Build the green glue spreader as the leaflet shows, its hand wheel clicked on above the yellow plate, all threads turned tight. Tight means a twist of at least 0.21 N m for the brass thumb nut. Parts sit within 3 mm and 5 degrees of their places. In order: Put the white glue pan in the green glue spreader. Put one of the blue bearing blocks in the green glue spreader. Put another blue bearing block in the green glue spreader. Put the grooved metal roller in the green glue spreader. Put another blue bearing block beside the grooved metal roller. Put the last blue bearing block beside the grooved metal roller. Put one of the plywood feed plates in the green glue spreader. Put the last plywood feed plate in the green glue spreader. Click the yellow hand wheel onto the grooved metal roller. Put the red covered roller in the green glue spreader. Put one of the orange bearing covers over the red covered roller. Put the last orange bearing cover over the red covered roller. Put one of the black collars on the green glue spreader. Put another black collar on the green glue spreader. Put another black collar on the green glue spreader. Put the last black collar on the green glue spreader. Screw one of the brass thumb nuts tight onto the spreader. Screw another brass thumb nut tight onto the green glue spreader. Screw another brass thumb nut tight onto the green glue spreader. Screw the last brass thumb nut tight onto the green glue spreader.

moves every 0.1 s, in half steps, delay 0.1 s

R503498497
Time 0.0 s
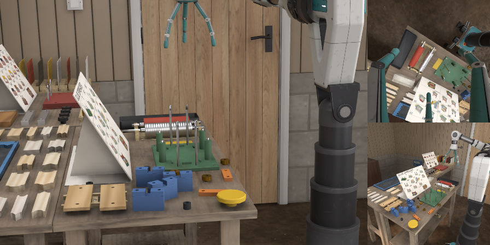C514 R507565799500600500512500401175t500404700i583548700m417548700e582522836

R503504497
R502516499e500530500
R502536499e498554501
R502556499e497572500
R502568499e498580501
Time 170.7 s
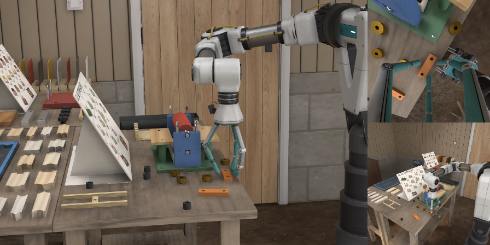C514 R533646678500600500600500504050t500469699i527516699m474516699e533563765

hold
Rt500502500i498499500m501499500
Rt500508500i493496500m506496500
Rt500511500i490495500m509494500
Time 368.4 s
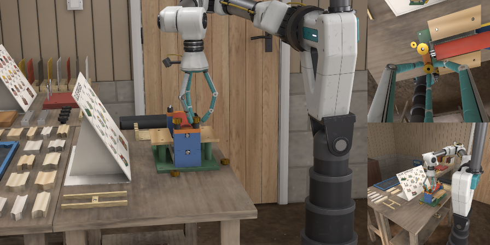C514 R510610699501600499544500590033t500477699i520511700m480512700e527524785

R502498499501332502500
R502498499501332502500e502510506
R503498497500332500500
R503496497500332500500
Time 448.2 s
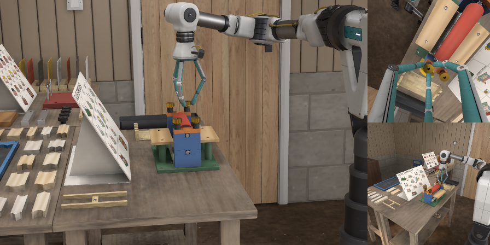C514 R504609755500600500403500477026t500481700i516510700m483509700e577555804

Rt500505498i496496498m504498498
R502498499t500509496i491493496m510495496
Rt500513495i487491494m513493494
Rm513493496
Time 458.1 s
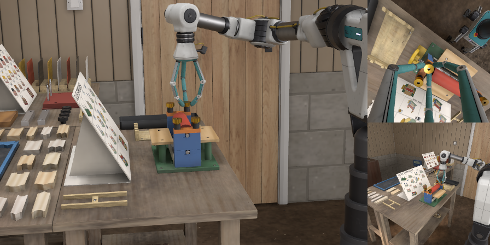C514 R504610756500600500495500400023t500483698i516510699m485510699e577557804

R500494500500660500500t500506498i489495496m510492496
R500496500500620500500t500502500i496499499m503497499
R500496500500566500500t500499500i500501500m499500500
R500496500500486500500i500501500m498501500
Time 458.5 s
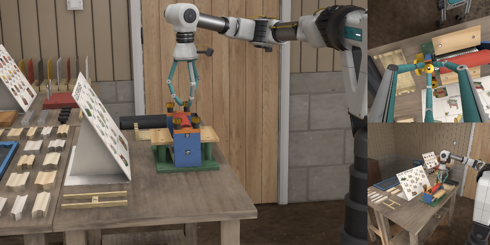C514 R504610756500600500431500427025t500481699i518510700m486510699e577558804

R502498499500418500500t500499499i500501499m497501500
R503498497500370500500t500498500i501501500m497501500
R503498497500348500500
R504498499500342500500
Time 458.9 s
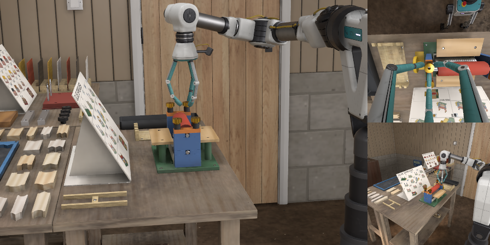C514 R504610756500600499476499403030t500479698i519512699m482511699e576558804

R504498499500340500500i501500500m498501500
R503498497501338502500t500499501
R502496499501338502500t500498501e501490502
R502496499501338502500m499500500
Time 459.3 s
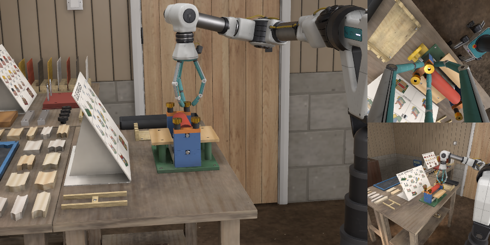C514 R504610756500600499558499419033t500478699i520512699m480512699e577558804

R502496499500340500500
R503498497500340500500
R503498497500338500500
R503498497500338500500
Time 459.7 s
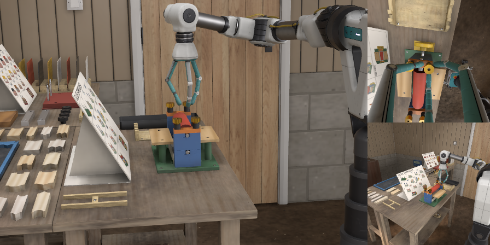C514 R504610756501600500600499491033t500477700i520512699m480512699e576557804

R503496497500338500500
R503496497500338500500
R502496499498338501500
R502498499498338501500
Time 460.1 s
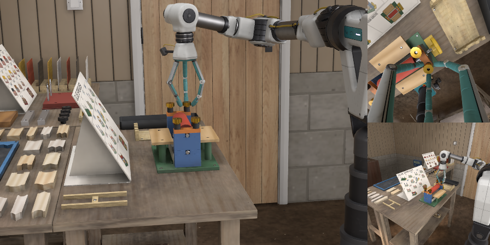C514 R504610756501600500572500570033t500477700i520512699m480512699e576557804

R502498499498338501500
R503498497500340500500
R503496497500340500500
R503496497500338500500
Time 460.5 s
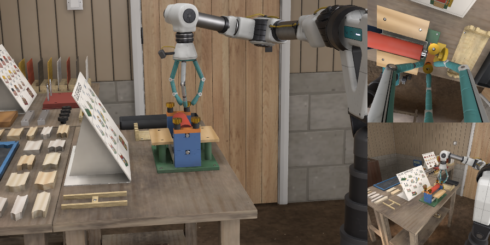C514 R504610756501600500494500600033t500477700i520512699m480512699e576557804

R503496497500338500500
R502498499500338500500e507494505
R502498499500346500500
R502496499500386500500
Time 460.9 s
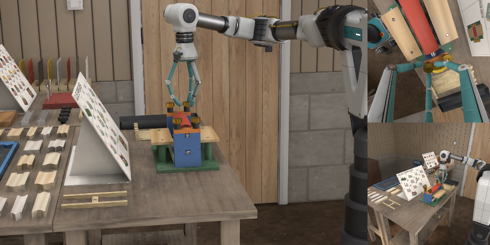C514 R504610756501600500421500561033t500477700i520512699m480512699e576556804

hold
R503498497500472500500
hold
hold
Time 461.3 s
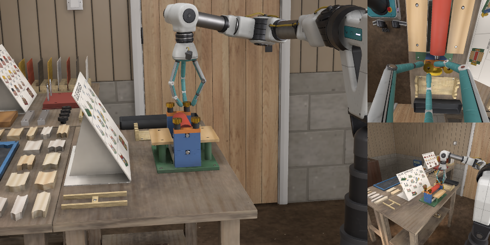C514 R504610756501600500407501536033t500477700i520512699m480512699e576556804

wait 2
R502496496t500503500i498498500m502499500
Rt500508500i493496500m507496500
Rt500511500i491494500m510494500
Rt500504498i495497498m505497498
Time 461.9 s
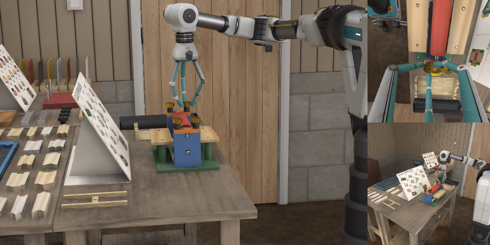C514 R504610756501600500406501535024t500481701i516509700m484509700e576556804

Rt500512495i486492493m513492494
Rt500520491i476486488m522487489
R502496499500508500500t500521492i475485488m524487489
R502496499501546502500i476486489
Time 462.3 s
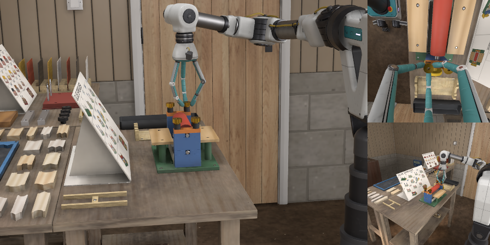C514 R504610756501600500407501536022t500482698i515509699m485508698e576556804

R502496499501590502500i476485489
R500494497501628502500
R500494497500646500500
R500494497500654500500
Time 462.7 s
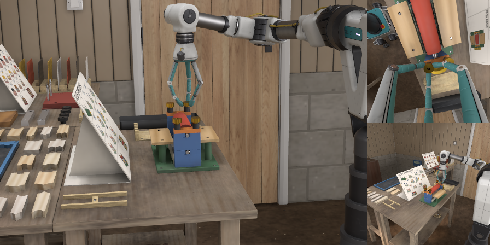C514 R504610756501600500439500579021t500482698i515509699m486508698e576556804

R500494497501656502500
R500494497501656502500
R500494497501656502500
R500494500501658502500e505498503
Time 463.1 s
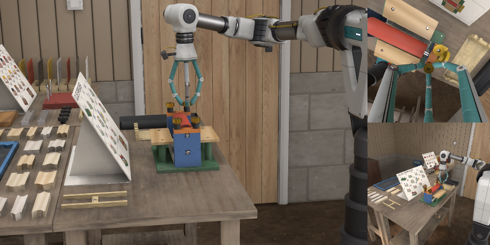C514 R504610756501600500516500599021t500483698i515509699m485508698e576557804

R500494500501658502500
R500494500501658502500
R500494500501656502500
R500494500500656500500
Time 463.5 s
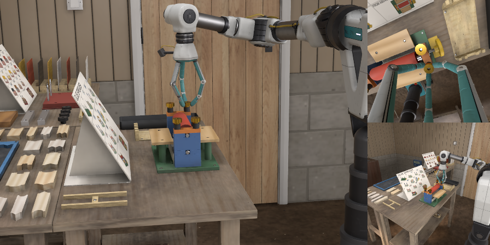C514 R504610755501600500584499555021t500483698i515509699m485509698e576557804

R500494500500654500500t500518494i476483489
R500494500500634500500
R500494500503612500500
R500494500503594500500
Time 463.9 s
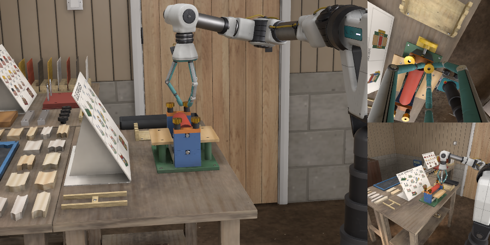C514 R504610755501600499599499484021t500483698i515509699m486509698e576558804

R501494502501584502500
R503494500500582500500e507496505
R503494500500580500500
R503494500500580500500
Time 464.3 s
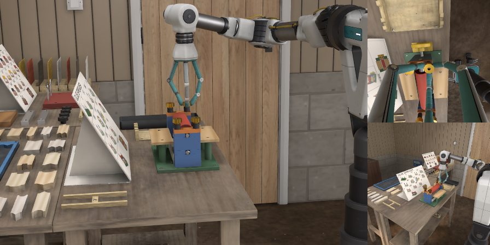C514 R504610755501600499582499443022t500483698i516509699m486509698e576557804

R503494500500578500500
R503494500501578502500
R503494500501578502500
R503494500503580500500i474486488m521485490
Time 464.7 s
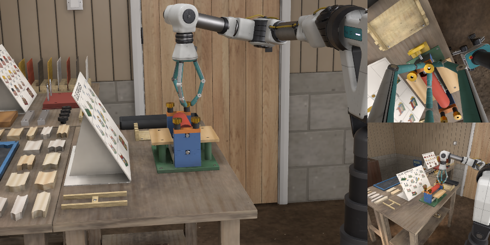C514 R504610756500600499553499415022t500483698i517507699m488511698e576557804

R503494500500580500500i472487488
R502494499500578500500t500511497i479494493m511485495
R502494499500578500500t500512496i476495491m512481493
R502494499500578500500t500514495i472496489m513477491
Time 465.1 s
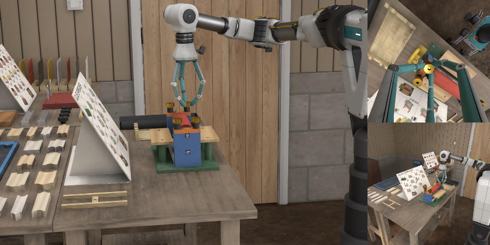C514 R504610756501600500513499401022t500484698i517504698m489514698e576558804

R502494499500578500500t501517494i469495488m516475490
R502494499500578500500i469496488m515474489
R500494497500576500500i468497488m515473489
R500494497500564500500t501516494i467499488m514472489
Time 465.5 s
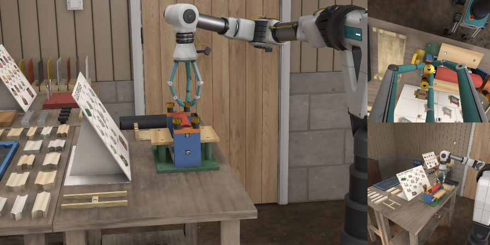C514 R504610756501600499473500404021t500484698i517503698m490514698e576558804

R500494497500548500500t501516494i467500488m513471489
R500494497501536502500t501516494i466502488m512470489
R502496499500494500500t501516494i466503488m512468489
Rt501516495i465504488m511468489
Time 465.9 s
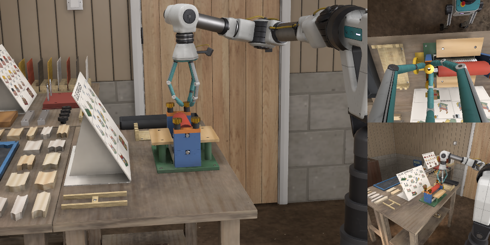C514 R504610756501600500454500411021t500484698i517503698m489514698e576558803

R502496499
hold
hold
R502498499
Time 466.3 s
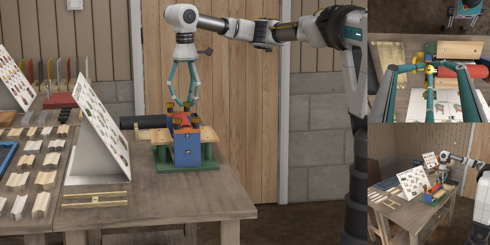C514 R505611756501600499461500408021t500484698i516504698m487512698e576558803

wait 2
Rt501516495i467504489
R502498499500500500500t501516495m515469489
Rt501516495
Rt501516495
Rt501516495
Rt501514496i472498490m518476490
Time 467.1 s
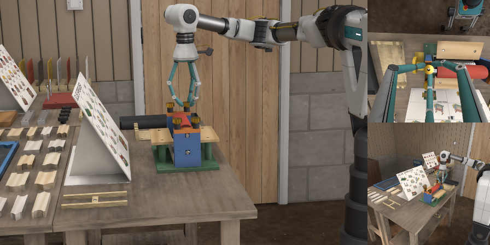C514 R505611756501600499462500407021t500484698i515504698m486512698e576558804

Rt501507498i488499496m508490496
Rt500499500i500501500m499500500
Ri500501500
Rt500498500i501502500m497499500
Rt500498500m497500500
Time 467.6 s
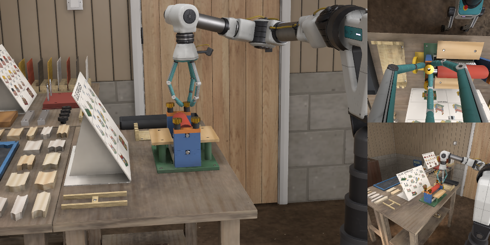C514 R505611756501600499462500408025t500482698i518504698m485514698e576558804

Rt500496500i502503500m496501500
Rt500494501i506507501m494501501
R503496497t500494501i506509501m495500501
Ri504506501m496499501
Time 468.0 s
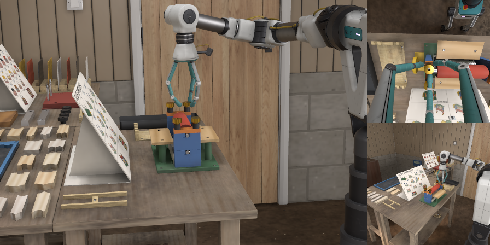C514 R505611756501600499461500408038t500476699i523511699m479515699e576558804

Rt500497500i501502500
R502480499i500501500m498500500
R502458499t500498500m498500500
R500428497t500494501i505503500m494503500
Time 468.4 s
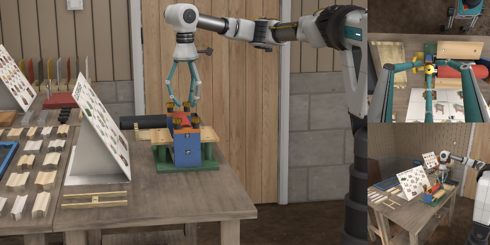C514 R505609756501600499461500408042t500473699i524514699m476514699e576558803

R500406497t500498501i502501500m498501500
R500402497t500494500i505503500m495503500e481468493
R502412499t500495500i504503500m495502500e486462496
R504438499e494466500
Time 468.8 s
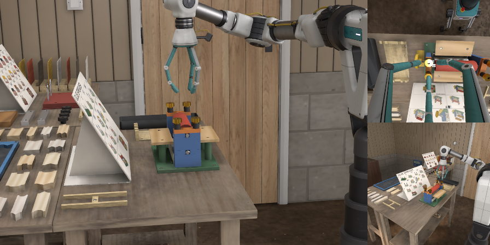C514 R504595756501600499462500408055t500466699i529517699m471517699e573554802

R504462499i502501500m498501500
hold
hold
hold
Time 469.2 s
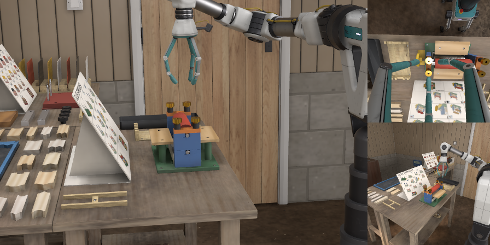C514 R504591756501600499461500408059t500464700i531518699m469518699e572552802

hold
hold
hold
hold
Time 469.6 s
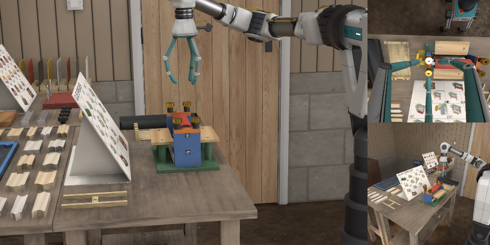C514 R504591756501600499462500408059t500464700i531518699m469518699e572552802

hold
hold
hold
hold
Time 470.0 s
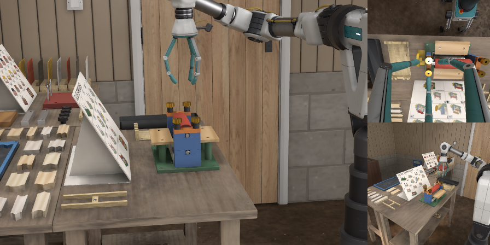C514 R504591756501600499462500408059t500464700i531518699m469518699e572552802

done
